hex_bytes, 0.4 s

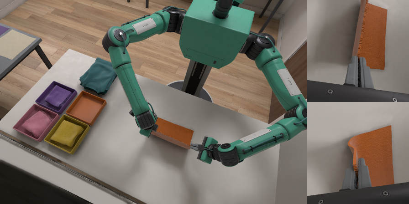R 25 933 371, 14 97 18, 40 -22 89, 3. L 238 905 268, -46 79 39, 39 -21 89, 2. Base. Camera 1049, 3 86 50, 100 -4 0

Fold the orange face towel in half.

80B60E8CD7C37FA805F7778A60D8AB7CA80E7DAF7C800800800
